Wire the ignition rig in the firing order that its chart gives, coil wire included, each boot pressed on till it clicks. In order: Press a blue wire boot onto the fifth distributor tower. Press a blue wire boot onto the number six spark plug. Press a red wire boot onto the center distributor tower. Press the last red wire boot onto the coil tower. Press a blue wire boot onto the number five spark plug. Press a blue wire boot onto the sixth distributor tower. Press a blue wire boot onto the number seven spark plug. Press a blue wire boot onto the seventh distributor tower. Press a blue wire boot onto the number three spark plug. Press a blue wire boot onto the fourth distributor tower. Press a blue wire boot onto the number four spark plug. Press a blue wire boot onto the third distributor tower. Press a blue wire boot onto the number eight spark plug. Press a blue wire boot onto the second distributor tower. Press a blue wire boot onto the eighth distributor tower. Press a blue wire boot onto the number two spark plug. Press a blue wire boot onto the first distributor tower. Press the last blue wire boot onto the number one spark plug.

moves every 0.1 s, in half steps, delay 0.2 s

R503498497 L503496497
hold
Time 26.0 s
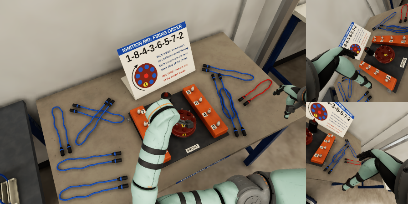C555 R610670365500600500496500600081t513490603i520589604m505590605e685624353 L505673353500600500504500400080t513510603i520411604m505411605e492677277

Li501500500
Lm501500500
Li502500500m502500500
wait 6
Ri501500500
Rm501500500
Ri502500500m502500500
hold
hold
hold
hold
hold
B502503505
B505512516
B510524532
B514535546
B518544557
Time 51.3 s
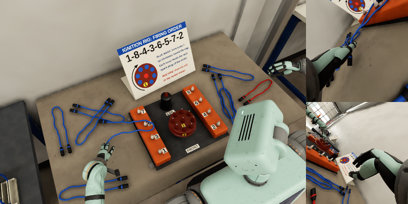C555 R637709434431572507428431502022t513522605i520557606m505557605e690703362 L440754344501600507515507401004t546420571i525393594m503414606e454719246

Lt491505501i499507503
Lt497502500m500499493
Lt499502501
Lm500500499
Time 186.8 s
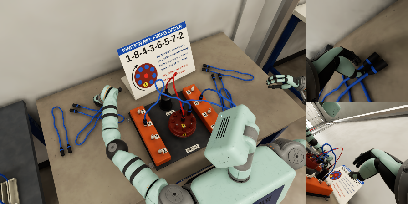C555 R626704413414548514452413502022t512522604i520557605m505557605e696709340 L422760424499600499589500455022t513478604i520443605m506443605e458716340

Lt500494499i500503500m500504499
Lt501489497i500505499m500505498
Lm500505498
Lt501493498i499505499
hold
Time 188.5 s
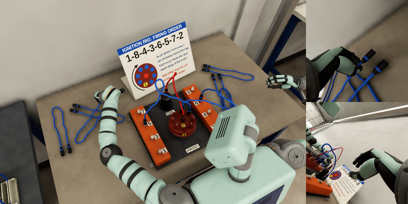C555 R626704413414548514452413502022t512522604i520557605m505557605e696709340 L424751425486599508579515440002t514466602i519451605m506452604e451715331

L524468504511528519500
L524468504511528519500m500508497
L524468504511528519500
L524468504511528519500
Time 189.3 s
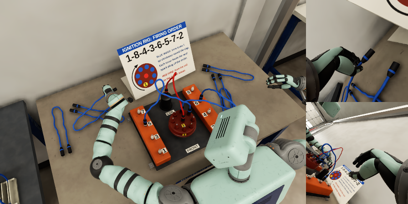C555 R626704413414548514452413502022t512522604i520557605m505557605e696709340 L433737428465587535538547420001t514466602i519452605m505452605e444714320

L527468501511528519500i499508497
L526468499510528521500
L526468499511528522500
L527466498512528521500
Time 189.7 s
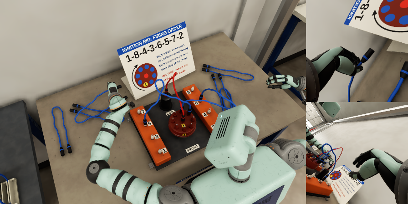C555 R626704413414548514452413502022t512522604i520557605m505557605e696709340 L439730430460577550512558419001t514466603i519452605m505452605e442713316

L529466497512528521500
L526466497511528522500
L526468497511526522500
L526468494512526521500
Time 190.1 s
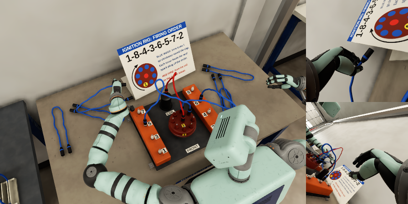C555 R626704413414548514452413502022t512522604i520557605m505557605e696709340 L446723430460566564485564425001t514466603i519452605m505452605e440711312

L526468494512528521500
L526470494511528522500
L525470492511528522500
L525470489514528522500
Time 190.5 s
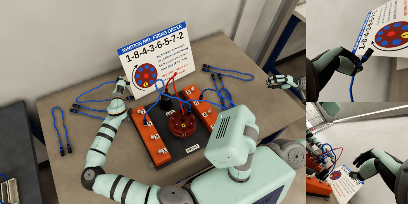C555 R626704413414548514452413502022t512522604i520557605m505557605e696709340 L452716430465553577459565436001t514466603i519452605m505452605e439710310

L525470489514526522500t501487495m499508496
L524472488511526522500
L524472488511528522500
L524472488512528521500
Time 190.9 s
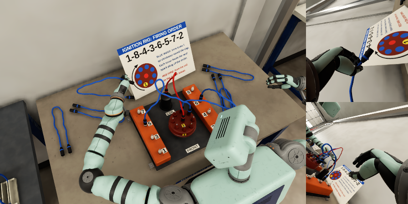C555 R626704413414548514452413502022t512522604i520557605m505557605e696709340 L458709429475539589434560455001t514466603i519452605m505452605e439708308

L524474485512526521500
L523476484512526524500
L521476482514528522500
L520478480514528522500
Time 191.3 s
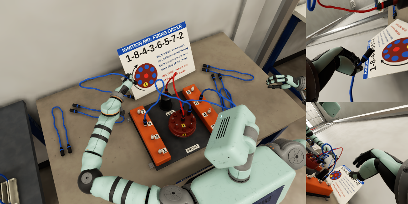C555 R626704413414548514452413502022t512522604i520557605m505557605e696709340 L463704426486529595419552472001t514465603i519451605m505453605e438707307

L520480480514526522500
L519482479512526521500
L518486477512526521500
L518488475514526522500
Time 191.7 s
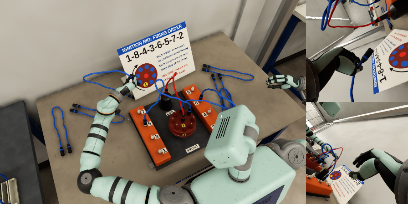C555 R626704413414548514452413502022t512522604i520557605m505557605e696709340 L469700423502518598408538495001t514465603i519451605m505453605e438706307

L517492473514528522500
L514498470514528520500
L511504467514528520500
L509510467514528520500
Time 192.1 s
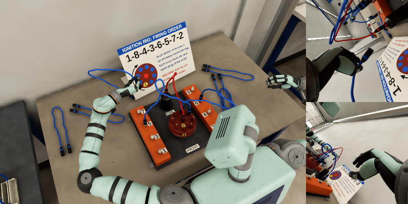C555 R626704413414548514452413502022t512522604i520557605m505557605e696709340 L473698417520510598404522517001t514465603i519451605m505453605e438706307

L506522464513528518500
L502536462514528517500
L495550463512528514500
L491558468509524511500
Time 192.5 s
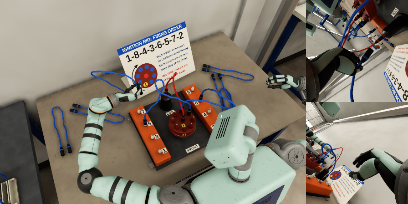C555 R626704413414548514452413502022t512522604i520557605m505557605e696709340 L475703410539504592408505539001t514465603i519451605m505453605e438708307

L492558478506520508500
L494552487504514505500
L498540494
L500526497501504502500
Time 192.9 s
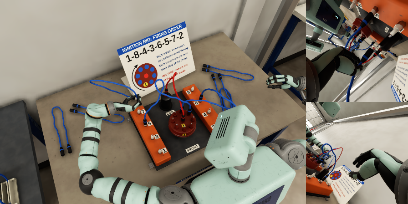C555 R626704413414548514451413502022t512522604i520557605m505557605e696709340 L474715404554501584416496554000t514465603i519451605m505453605e439713308

L500512497
L502502496498500501500
hold
hold
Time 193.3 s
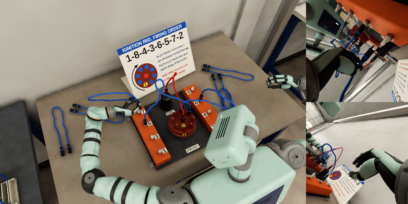C555 R626704413414548514452413502022t512522604i520557605m505557605e696709340 L474721404556501583417495556000t514465603i519451605m505453605e439714309

hold
L498498501
L497500503501500502500
L494502502t500488495
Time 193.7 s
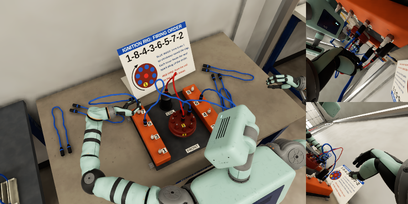C555 R626704413414548514452413502022t512522604i520557605m505557605e696709340 L474721404556502583417495556000t514465603i519451605m505453605e439714309

L494504502i499508497
L493504504
L493502504500500503500
L496504501
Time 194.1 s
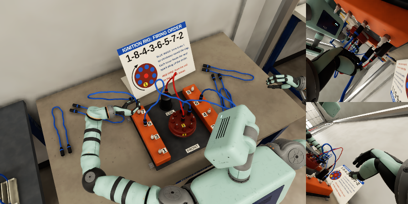C555 R626704413414548514452413502022t512522604i520557605m505557605e696709340 L473722405556502583417494556000t514465603i519451605m505453605e440715310

L499506498
L500508497m500506497
L500508497
L500508497
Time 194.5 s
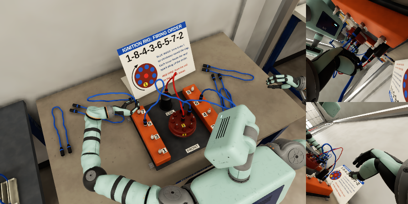C555 R626704413414548514452413502022t512522604i520557605m505557605e696709340 L472724405556503583417493556000t514465603i519451605m505453605e440715311

L502506496503500503500
L505504493504500507500
L508504494502500509500
L509504492502500509500
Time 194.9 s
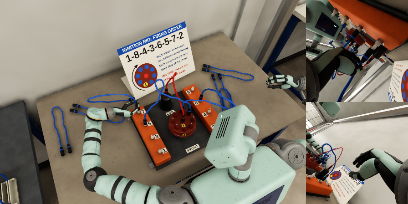C555 R626704413414548514452413502022t512522604i520557605m505557605e696709340 L472726405556503583417491556000t514465603i519451605m505453605e440716310

L508502491503500510500
L506504492502500509500
L503506495501500504500
L502510499
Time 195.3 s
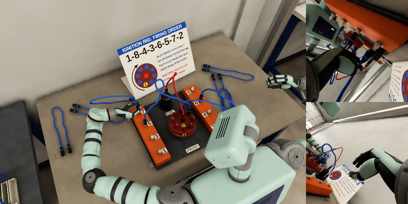C555 R626704413414548514452413502022t512522604i520557605m505557605e696709340 L474727404555505583418485555000t514465603i519451605m505453605e439715309

L500512500
L499514498
L497514497498500501500
L497516497
